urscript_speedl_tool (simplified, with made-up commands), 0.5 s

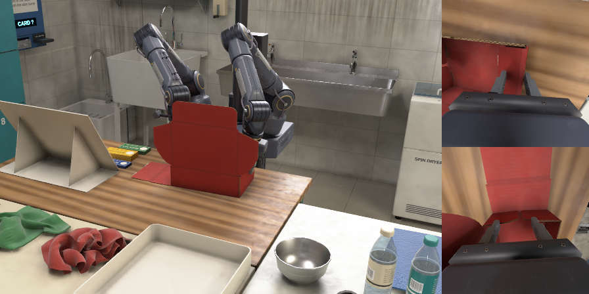R -141 664 1609, 0 100 -1, 33 1 94, 68. L 96 684 1558, -14 98 15, 93 18 -32, 38. Base. Camera 751, 1 36 93, 100 -2 0

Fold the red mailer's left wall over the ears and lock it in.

right: speedl(in_tool([0.000, 0.000, 0.000, 0.00, 0.00, 0.00]), a=5)
right: rq_move(94)
left: speedl(in_tool([0.030, 0.007, 0.066, -0.31, 0.48, -0.03]), a=5)
left: rq_move(174)
set_base([0.000, 0.000, 0.000])
